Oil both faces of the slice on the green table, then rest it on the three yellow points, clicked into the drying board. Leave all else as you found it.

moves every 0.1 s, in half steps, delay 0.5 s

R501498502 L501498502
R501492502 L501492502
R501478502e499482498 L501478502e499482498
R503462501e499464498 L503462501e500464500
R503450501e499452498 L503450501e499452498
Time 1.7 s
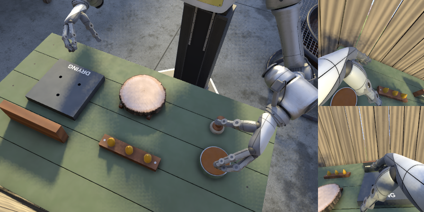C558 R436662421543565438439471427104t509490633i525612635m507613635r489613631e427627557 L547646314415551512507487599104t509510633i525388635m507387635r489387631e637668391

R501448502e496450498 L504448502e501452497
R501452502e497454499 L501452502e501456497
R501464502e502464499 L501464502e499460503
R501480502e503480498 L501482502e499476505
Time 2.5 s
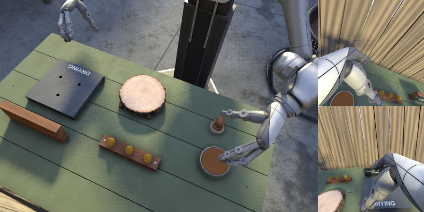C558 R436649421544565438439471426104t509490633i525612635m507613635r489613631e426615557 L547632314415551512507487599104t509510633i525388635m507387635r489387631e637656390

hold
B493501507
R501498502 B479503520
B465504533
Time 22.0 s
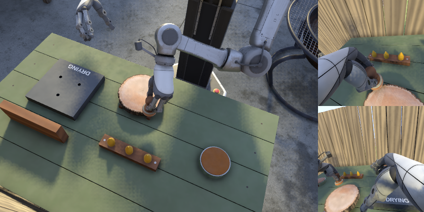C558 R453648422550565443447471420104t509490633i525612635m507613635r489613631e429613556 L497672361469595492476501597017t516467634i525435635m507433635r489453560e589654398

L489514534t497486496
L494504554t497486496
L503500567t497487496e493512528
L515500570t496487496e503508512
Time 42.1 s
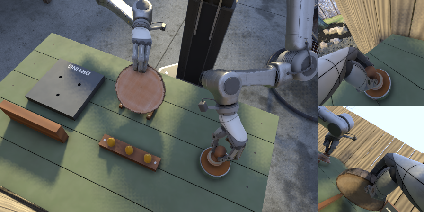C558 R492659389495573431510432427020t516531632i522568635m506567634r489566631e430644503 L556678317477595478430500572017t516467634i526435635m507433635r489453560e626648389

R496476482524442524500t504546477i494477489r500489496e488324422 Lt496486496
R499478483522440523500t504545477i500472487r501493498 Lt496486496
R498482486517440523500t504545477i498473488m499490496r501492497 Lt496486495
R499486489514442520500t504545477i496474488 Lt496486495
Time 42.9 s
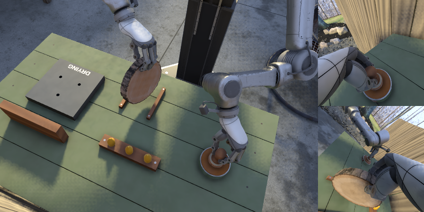C558 R492649384498596471582485445020t515530633i526567634m507567634r489566631e409578467 L557680317477595477430500572017t516467634i526435635m507434635r489453560e627649390

R498494496502456514500t503545477i497475489r499490496e579454443 Lt496486496
R499500503500450520500t503545477i498474488e549490457 Lt496486496
R498508510498442525500t502545477e541502461 Lt496486496
R500510513494438529500t503547477i490480491e543498464 Lt496486496
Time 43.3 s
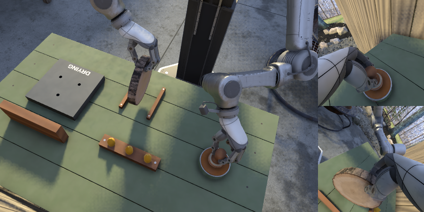C558 R492648383497597475599499484020t515530632i524567634m506567634r489566631e425542448 L557680317477594477430500572017t516467633i526436635m507434635r489453560e627649390

R503512516490438531500t503546476i492478490e544494466 Lt496486496
R504514518486442531500t503546477i494476489r501490496e546490470 Lt496486496
R505518520482444533500t502545477i496473488e545492473 Lt496486496
R507520523479446534500t502545477e546494472 Lt496486496
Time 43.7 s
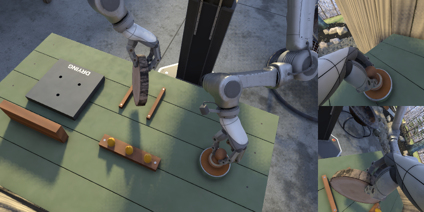C558 R492648383494596472596513524020t515529633i530565634m506567634r488567631e443528435 L557680317477594477430500572017t516467633i526436635m507434635r489453560e627649390

R506522522476448533500t502545477e552494469 Lt496486496
R504524522475458532500t502545477i494475489e557498467 Lt496486496m500505498
R505526520476468529500t502546477e571498463 Lt496486496
R506524517476476524500t502546476i491477489e593498459 Lt496486496
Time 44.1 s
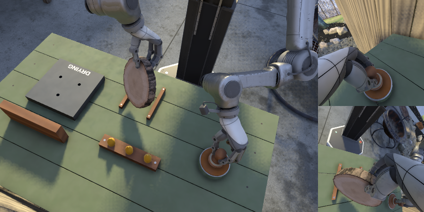C558 R492651386488591460576534555021t515530633i525568635m506567634r488566631e449527431 L557680317477594477430500572017t516467633i526436635m507434635r489453560e627649390

R504520514481484520500t503548475i488480490m500491496r500490496e608496461 Lt496486496i498506498
R503516516487488515500t503547475i490478489e602500468 Lt496486496
R500516518489490514500t503546476i494475488e576510473 Lt496486496
R502516510486492513500t503546476i496473488r500493498e535522479 Lt496486496
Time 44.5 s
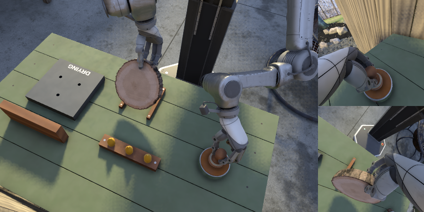C558 R493656390485579441544559568020t515529633i533564634m506567634r489567631e460525425 L557680317477594477430500572017t516467633i526436635m507433635r489453560e627649390

R504516503483494510500t502546476e488538484 Lt496486496
R503520505480492514500t502546476 Lt496486496
R501524511476490515500t502545476i501472487 Lt496486496
R502518510480492514500t502545476m500491497 Lt496486496
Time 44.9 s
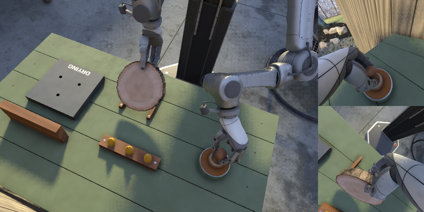C558 R493660392484570430526571565021t515530633i524567634m506567634r489565630e481523417 L557680317476594477430500572017t516467633i526435635m507433634r489453560e627649390

R503506505487498506500t502545476 Lt496486496
R504500503t502546476 Lt496486496
Rt501546476 Lt496486496
R501498502496500502500t501546476 Lt496486496
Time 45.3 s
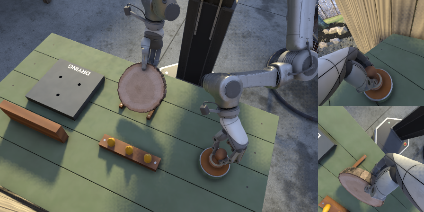C558 R494664393483559421515580558021t515530633i520568634m506567633r489564630e480530414 L557680317476594477430500572017t516467633i525435635m507433634r489453560e627649390

Rt501545476 Lt496486496
R499496503t501545476 Lt495486496
Rt501546476 Lt495486496
R497506504t500546476 Lt495486496
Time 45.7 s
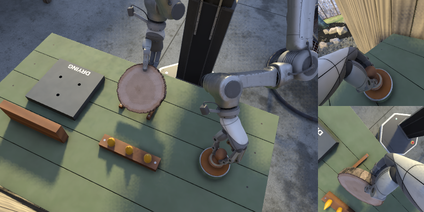C558 R494666393483554417511584552021t515530633i521568634m506567634r489564630e475538412 L557680317476594477430500572017t516467633i525435635m507433634r489453560e627649390

R496522506t500546476e470538497 Lt495486496
R496532511t500546476e451558499 Lt495486496m500505499
R498534514t500546476e445564501 Lt495486496
R500534518t500546476e458562500 Lt495486496
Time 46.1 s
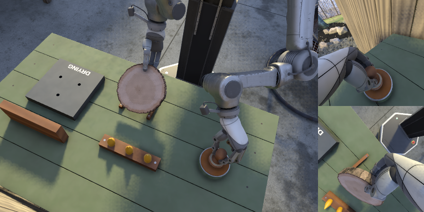C558 R494666393483553417510585552021t515530633i521568634m506567634r489564630e475538412 L557680317476594477430500572017t516467633i525435635m507433634r489453560e627649390

R503534521t500545476 Lt495486496
R505536520t499545476i500473487 Lt495486496
R501540517t499544477r500491497 Lt495486496
R500540513t498543478m500489495e473556504 Lt495486496
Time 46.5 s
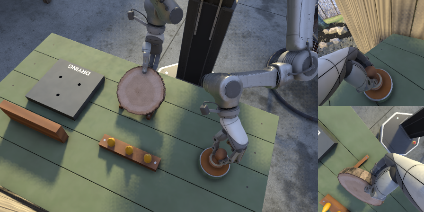C558 R494671394483553417510585552021t515530633i521568634m506567634r489564630e470545411 L557680317476594477430500572017t516467633i525435635m507433635r489453560e627649390

R500538509t498542478i499471486r500489496e468554508 Lt495486496
R499536507t498542479m499487494r500487495e480540505 Lt495486496
R499534507t497541480i497471487e494530501 Lt495486496
R499526503505500497500t497522492i496485494m499493497r500493497 Lt495486496
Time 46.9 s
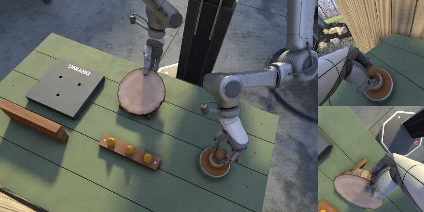C558 R494679398483551416509586551020t516532632i522569635m506568635r489568631e464557410 L557680317476594477430500572017t516467633i525435635m507433635r489453560e627649390

R500516500t500501500i495499499m501500500r500499500 Lt495486496
R500508500t500501500i495500500m501500500r500499500 Lt495486496
Rt500500501i498500499m501500499r500499499 Lt495486496
R501500502t500501500i498500500m500500499r500499499 Lt495486496
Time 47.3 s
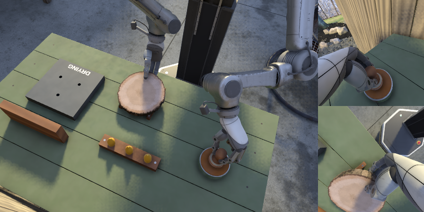C558 R494686400482550415510586549021t516532631i528569635m507569636r490570632e459568411 L557680317477594477430500572017t516467633i526435635m507433635r489453560e627649390

R501500502m500500499r500499499 Lt495486496
Rt500497500i499503500m500504500r500503499 Lt495486496
R499500503t499492501i500508499m499509499r500508498 Lt495486496
R501500511t498487502i500512499m499513499r499510498 Lt495486496
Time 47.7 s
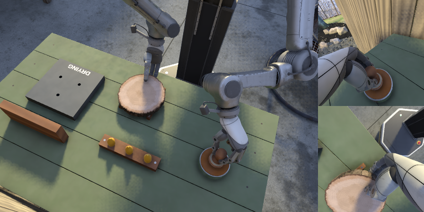C558 R494689400483551416510586550026t515529632i526572636m507572636r490572633e459572411 L557680317477594477430500572017t516467634i525435635m507433635r489453560e627649390

R506500526t498491502m499514499r499510498 Lt495486496
R508502540t499496501i501503500m499514500r499504500e498518501 Lt495486496
R509502547m499515500e502520499 Lt495486496
R509498549t500501500m499515501e502520499 Lt495486496
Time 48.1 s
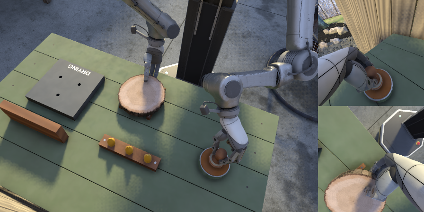C558 R494690400483552417510585551034t515526632i524577635m507575635r490578632e459572411 L557680317477594477430500572017t516467634i525435635m507433635r489453560e627649390

R509488549m500516502r500500501e498514501 Lt495486496
R508474545m500515502e499500498 Lt495486496
R506464537m501511502r500499500 Lt495486496
R506468526m501497501 Lt495486496
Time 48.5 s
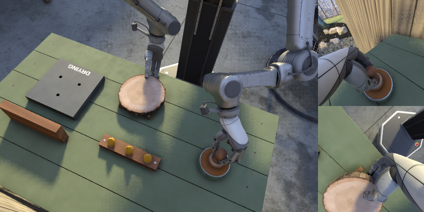C558 R495689404483553417511585551048t513517634i525585635m506578633r488585631e459573411 L557680317477594477430500572017t516467634i525435635m507433635r489453560e627649390

R503482512m501491500 Lt495486496
Rm500491500 Lt495486496
Lt495486495
Rm500498500 Lt495486496
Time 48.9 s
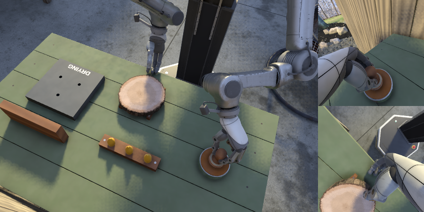C558 R497686414483553417510585552055t513518634i525584635m506593635r488585632e459575411 L557680317477594477430500572017t516467634i525435635m507433635r489453560e627649390

Rm500499500 Lt495486496
Lt495486496
R497500504 Lt495486496
Lt495486496
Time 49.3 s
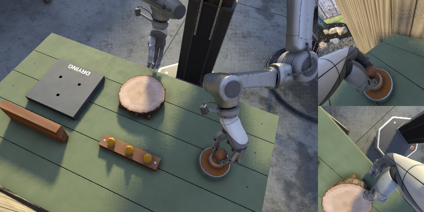C558 R498682416483553417510585552051t513518634i525584635m507585635r488584631e458573411 L557680317477594477430500572017t516467634i525435635m507433635r489453560e627649390

Lt495486496
Lt495486496
Lt495486496
R500494500 L498500505t495486496
R498472496506504493500 L488488517t495486496
R496448491508510485500e466418522 L477474531500502500500t495486495i499506498m499506498
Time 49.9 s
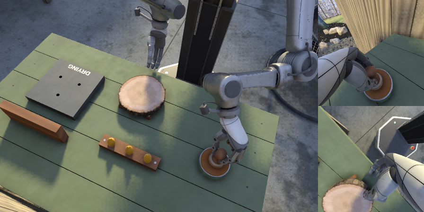C558 R497683416483553417510585552050t513518634i525584635m507584635r488584631e458574411 L557680317477594477430500572017t516467634i526435635m507433635r489453560e627649390

R491428486511514477500e455390541 L459460550500506500500t495489497i499505499m499505499
R488424484511518473500e445384557 L449458566500512500500t495491498i500504499m500504499
R482436484508520470500e431406570 L441470576500520500500t495491497m500505498
R475454485503522468500e427440576 L438484580500528500500t495489497i499505499m500506498
R470472488497524470500e423472576 L436494581502532499500t496487496i499506498
R466482489495526471500e424492578 L435496579502534499500t496486496
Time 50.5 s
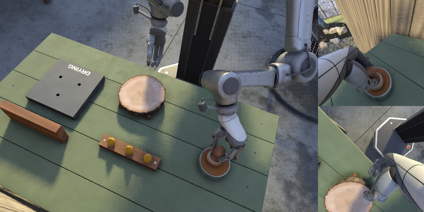C558 R497677415483556419516583554050t513518634i525584635m507584635r488584631e455566414 L555678319476594477431500572017t516467633i526435635m507433635r489453560e625650390

R465488492495526471500e428502578 L435498579500534500500t496485496i499507498m500508497
R465488492493526470500e435504579 L436498581500534500500t496485496
R468488493493524470500e437512582 L437500582500534500500t496486496i498507498
R468488493495524471500e440522588 L436498581501534502500t496485495
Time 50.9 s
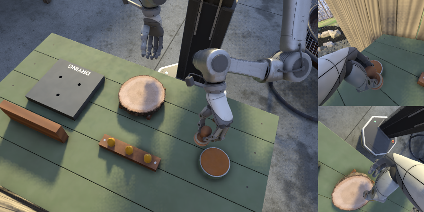C558 R494665412484565425541573555050t513518634i525584635m506584635r488584631e442547427 L543672335473594481441500581017t516467634i526435635m507433636r489453560e621652391

R467488491495524471500e449520584 L438500580503530501500t496485495
R467488491494526472500e460514574 L440506579502526499500t496485495
R467488491494526472500 L444512570501518502500t496485496
R467488491494524472500 L455518559501510502500t496485496
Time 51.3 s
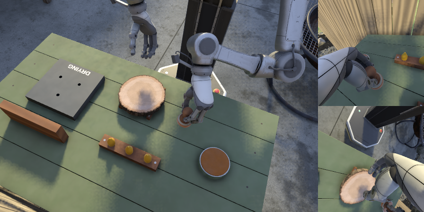C558 R486662409484565426565563542050t513518634i525584635m506584635r488584631e426546444 L529672351470595487463501593017t516467634i527435635m508433636r489453560e617654393

R470488492494524472500 L474524539t496485496e476510515
R470488492494526472500 L486524518t496485495e490504507
R470488492493526470500 L485516483t496485495e492494493
R468490493493524470500 L476506458t496485495e483486482
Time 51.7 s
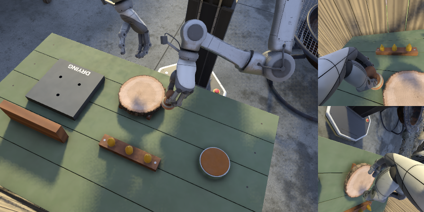C558 R479659407484566427584549526050t513518634i525584635m506584635r488584631e415550462 L515672369469595495484500599017t516467634i526435635m508433636r489453560e610655395

R469492495492524473500 L463502449t497485495e469482477
R468492493492526473500 L452500454t497485495m499507498e456480481
R468494497490526474500 L441500468t497485495i499506498e446480488
R467494500487526473500 L434500482t497484495e438482496
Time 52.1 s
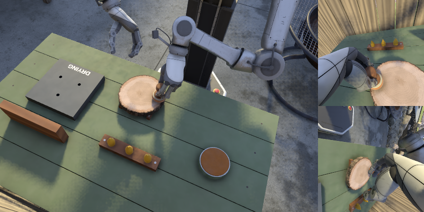C558 R471657405484566427596528505050t513518634i525584635m506584635r488584631e409554479 L507678377468595496488500599017t516467634i526435635m508433636r489453560e604657397

R468494502487526473500 L432500501t497484495e435486502
R468494502485526474500 L433500518t497484495e434490509
R470496503486526475500 L441500534t497485496e440494517
R470498503485526476500 L450500548t497485496e446498525
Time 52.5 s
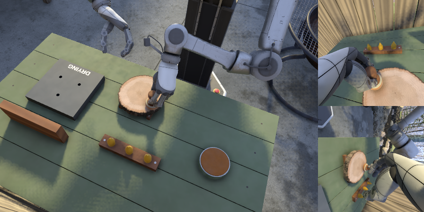C558 R464655403484566427599510488050t513518634i525584635m506584635r488584631e406558488 L500678368468595496488500599017t516467634i526436635m507434635r489453560e598654394

R470498503485526476500 L462500560t497485495e456504529
R469498504485526476500 L476502566t497485495e466508531
R469498504485526476500 L492502568t497485495e480512529
R471498505485526476500 L506500561t497485496
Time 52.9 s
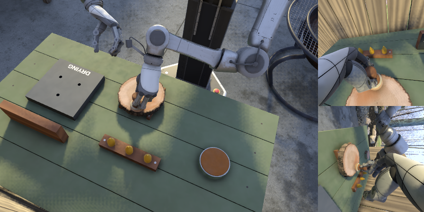C558 R456654403482563424593486467050t513518634i525584635m506584635r488584631e405571505 L484678368468595496488500599017t516467634i526436635m507434635r489453560e582651395

R471498505484526475500 L523490527t497485496
R470496503485526476500 L540478486t497485495
R472498502486526475500 L558472453500494500500t497485495m500507497e540498472
R472498502486526475500 L572474437500488500500t497485496e549496468
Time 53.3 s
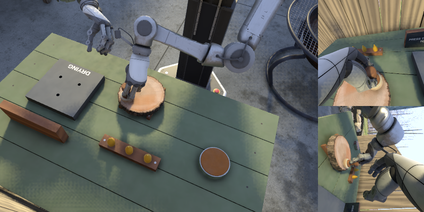C558 R449654404479559422583468454050t513518634i525584635m506584635r488584631e405575510 L477678379468595496488500599017t516467634i526436635m507433635r489453560e576652400

R470498503485528476500 L581482431500482500500t497485496e554500475
R470496503485528476500 L582492431500478500500t497485496e553502482
R471496505485526476500 L582498431500476500500t497485495e552502484
R470496503486526475500 L583498428500476500500t497485495e550500485
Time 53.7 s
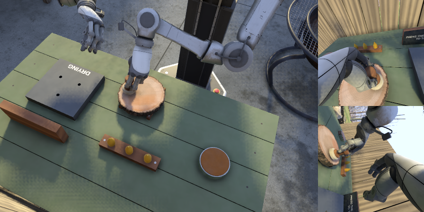C558 R442653404475555420565449444050t513518634i525584635m506584635r488584631e405580513 L480676384468595496488500599017t516467634i526436635m507433636r489453560e578654402

R469498504486528475500 L583498428500476500500t497485495e550500488
R469498504486528475500 L583498428499476498500t497485496e547498487
R470498503485528476500 L582498431499474498500t497485496e545494488
R470496503485526478500 L582500431500474500500t497485496e543494489
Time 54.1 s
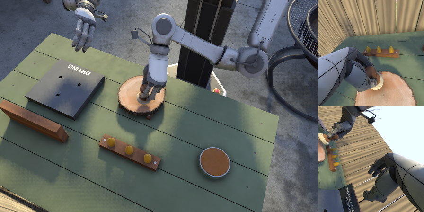C558 R435653405469552421542433439050t513518634i525584635m506584635r488584631e406585515 L496672370468595493477500597017t516467634i526436635m507433636r489453560e589654396

R472496502488524479500 L582498429498476501500t497485495e541492489
R478496501489522481500 L582498429497476499500t497485495e541492488
R487496501493514490500 L582498431499476498500t497485495e536488488
L582500431500476500500t497485496e534488488
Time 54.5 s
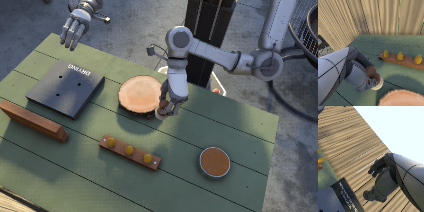C558 R427653405464551422517421441050t513518634i525584635m506584635r488584631e406591515 L513672354470595487460500592017t516467634i526436635m507433636r489453560e601654393

L581504431500478500500t497485496e537488489
R505498502500500500500 L579512432499482498500t497485496e535488490
L568522442499488498500t497485495e535492495
R503498501 L554530455t497485495e533494500
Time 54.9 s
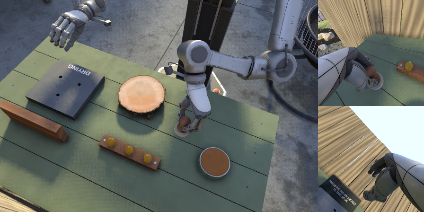C558 R420652405458550424493415447050t513518634i525584635m506584635r488584631e407596515 L531672339473595482444500583017t516467634i526436635m507433636r489453560e611653391

L534532473t497485495m499508497
L515526491498500501500t497485496
L506514499t497485496
Lt497486495
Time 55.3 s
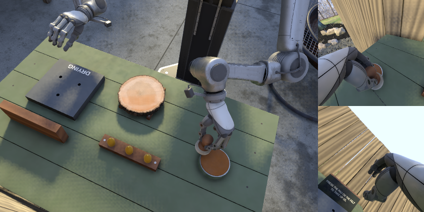C558 R420652406457550425491415448050t513518634i525584635m506584635r488584631e407596515 L549674322477595478431500572017t516467634i526436635m507433636r489453560e621650389

Lt497485495
Lt497485495
L503506501t497485495
Lt497485496
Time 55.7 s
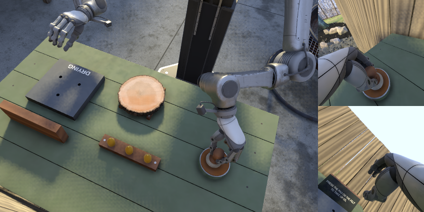C558 R420652406457550425491415448050t513518634i525584635m506584635r488584631e407596515 L555680317477595478430500572017t516467634i526436635m507433635r489453560e624650390

R504496500 Lt497485496m500507498
R505496497 Lt497485496
Lt497484495
Lt497484495
Lt497484495m500506498
Lt497485496
